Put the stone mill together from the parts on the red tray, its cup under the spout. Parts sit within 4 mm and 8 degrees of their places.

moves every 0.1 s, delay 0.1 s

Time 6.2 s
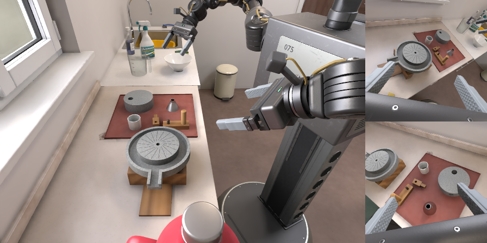C538 R487590495447567448430500571110e581545558 L527569350443556560564484575110e591557259

hold
R500498500 L500498500
R500492500e500492500 L500492500e500492500
R500484500e500484500 L500484500e500484500
R500477500e500478500 L500476500e500477500
R501473500e500477500 L501473500e500475500
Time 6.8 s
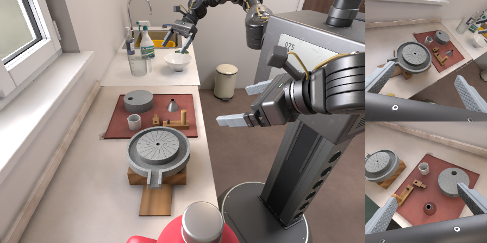C538 R487587495447567448430500571110e581542558 L527565350443555560564484575110e591554259

R500473500e500476500 L500474500e500475500
R500477500e500477500 L500477500e500477500
R500478500e500478500 L500478500e500478500
R500478500e500478500 L500478500e500479500
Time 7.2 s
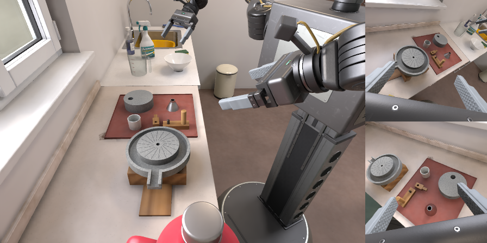C538 R487577495447567448430500571110e581532557 L527555350443555560564484575110e591544259

R500478500e500478500 L500479500e500479500
R500479500e500478500 L501479500e500479500
R500479500e500478500 L501478500e500478500
R500482500e500480500 L500481500e500480499
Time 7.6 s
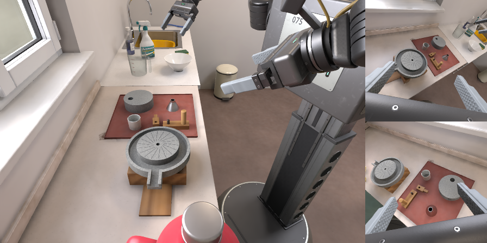C538 R487568495447567448430500571110e581523557 L527546350443555560564484575110e591535259

R500488500e500485501 L500488500e501487499
hold
hold
hold
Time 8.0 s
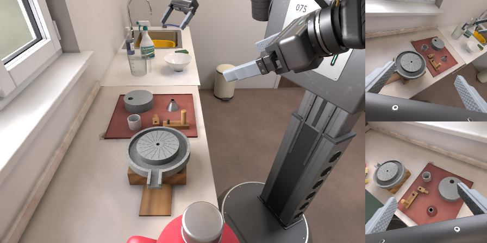C538 R487563495447567448430500571110e581517558 L527541350443555560564484575110e591529259

hold
hold
hold
B493500503
B479500508
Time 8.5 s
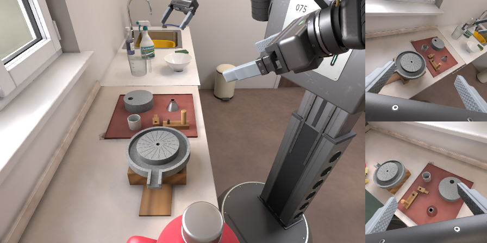C538 R487563495447567448430500571110e581517558 L527541350443555560564484575110e591529259

B463500513
B451499518
B445499521
L504498501 B444499520
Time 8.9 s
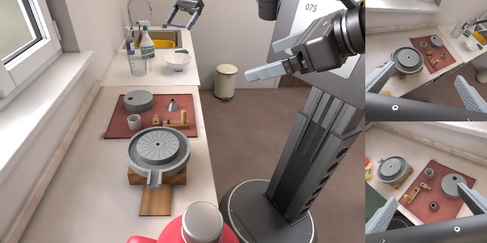C538 R496563496450568446427500568110e589517562 L541541353441556558561483577110e609529265

B449499518
B459499515
B472500509
R497501498
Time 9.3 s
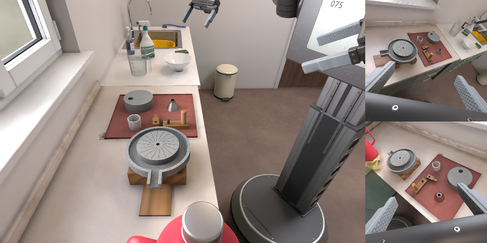C538 R512563500452567443423500564110e599517570 L566541359437555555556484581110e637529274

B498500495
B500500484
B499500471
L501499503 B498500459
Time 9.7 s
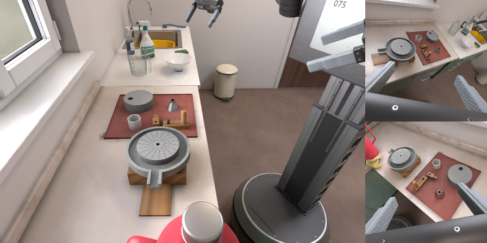C538 R515563502452567444424500565110e605517572 L566541361438555556558484580110e638529276

R504499504 B498500449
B497500440
R500500501 B497500432
L498501499 B497500428
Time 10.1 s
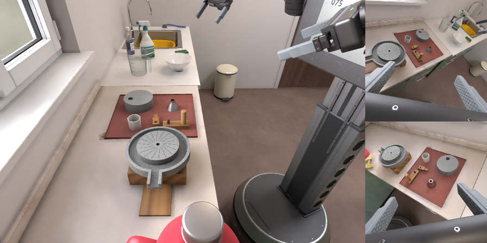C538 R529563523444567452435500576110e627517578 L558541375447555564569484571110e616529280

B497500423
B496500421
B496500422
B497500424
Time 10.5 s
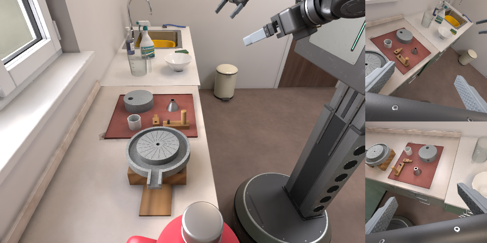C538 R553563548435567466453500588110e662517580 L549541398463555574583484554110e584529292

B497500427
B497500433
B497500442
B498500450
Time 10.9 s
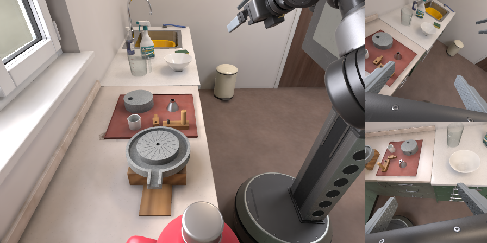C538 R582563567429567480473500596110e695517574 L545541421480556581592484534110e556529310

B498500460
L500500499 B498500471
R498500499 B499500484
R498499498 L499500497 B502500494
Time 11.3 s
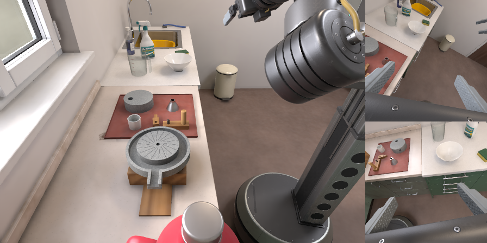C538 R601563575427567489486500599110e713517568 L546541435490556582596484523110e543529323

L499500498 B510500497
R498500499 B523500494
B537500490
B547500488
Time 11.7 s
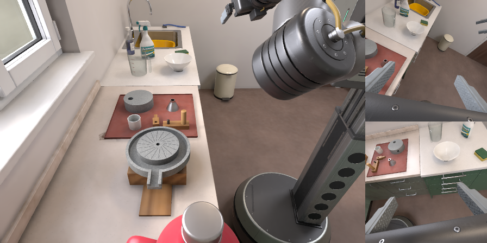C538 R600562576426567491488499599110e711517568 L543540437491555583597484521110e536529326

B556499485
B561499482
B563499482
B561499484
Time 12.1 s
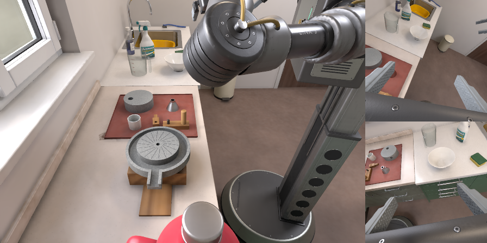C538 R583563584426567495492500600110e695517571 L519541448495555583597484516110e509529337

B556499484
B548499486
B537500490
B525500494
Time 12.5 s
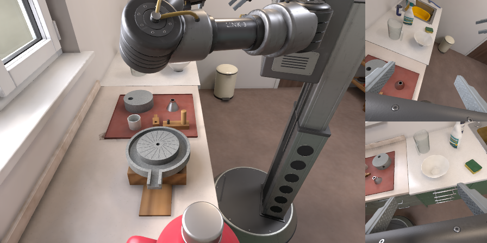C538 R566563593426567498497500600110e679517574 L496541460500556583598484511110e482529350

B512500497
hold
hold
hold
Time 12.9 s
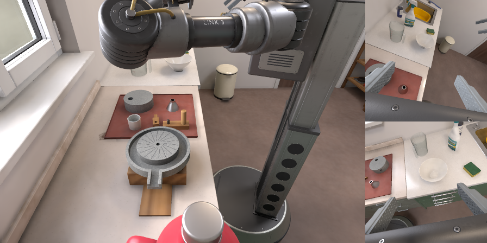C538 R562563596426567499498500600110e673517576 L490541463500556583598484510110e474529353

hold
hold
hold
hold
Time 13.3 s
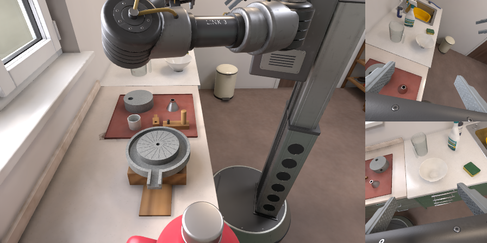C538 R562563595426567499498500600110e674517575 L491541463500556583598484511110e475529353

hold
R490506494503497499500 L500515497497499499496
R476513488506495497500 L497533495493497498489
R463520481509492496500 L494549492490495497500
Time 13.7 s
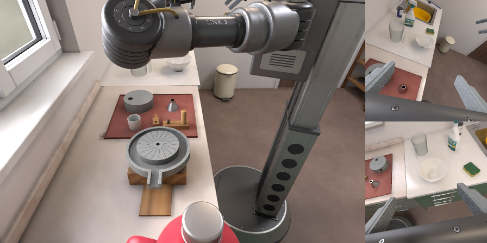C538 R562563595426567499497498600110e673517577 L492543463500556583598484511110e475530353

R458523479511490495500 L493557491488494497493
R456524477512489495500 L495561489487494497500e497512504
R456524476512489495500 L496561489487494498493e498510505
R456524476512489496500 L496560488487493498500e498510505
